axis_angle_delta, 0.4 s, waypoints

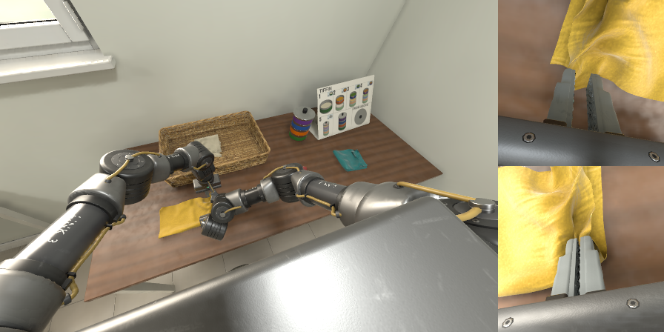R 445 33 20, 58 1 -82, 0 -100 -2, 2. L 540 29 37, 0 3 -100, 0 100 3, 14. Base. Camera 120 -23 784, 56 -19 -81, -32 -95 0

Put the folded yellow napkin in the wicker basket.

right position: 0.0 0.0 0.0; gripper: 0.3
left position: -0.6 0.4 0.1; gripper: 5.0
base: 0.0 0.0 0.0
